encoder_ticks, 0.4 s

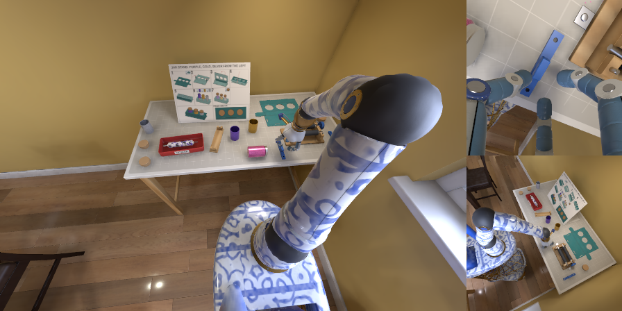R joints 42 16 21 118 -3 37 71, 464 -149 65, 20 0 -98, -1 -100 0, 32, tips 0 -24 147, 21 12 147, -20 12 146. Torso joints 450. Base. Camera 12 145 644, 58 -5 -82, -9 -100 0
2521,2231,2290,3388,2019,2466,2851,32,0,-24,147,21,12,147,-20,12,146,450,0,0,2048

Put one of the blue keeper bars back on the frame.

2495,2291,2267,3403,1992,2388,2872,32,0,-23,147,20,12,146,-21,12,146,450,0,0,2048
